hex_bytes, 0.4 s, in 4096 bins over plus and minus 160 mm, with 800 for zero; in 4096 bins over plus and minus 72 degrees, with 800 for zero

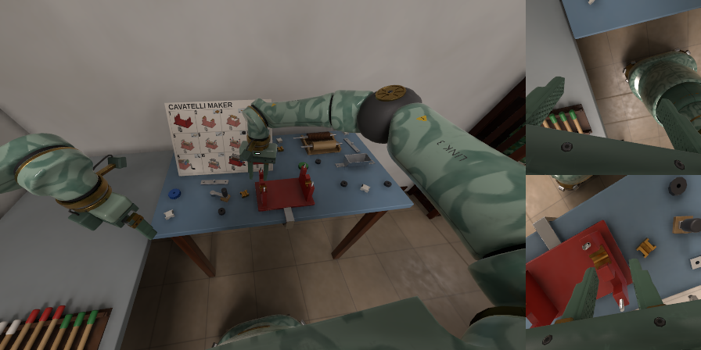R -16 453 403, -2 99 -15, -99 0 13, 38. L -317 393 189, 1 100 1, 95 -1 -32, 110. Base. Camera 586, 0 74 67, 100 0 0

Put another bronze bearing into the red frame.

7BDA3B99378A75CBDCA8B800800800800800800000800800800
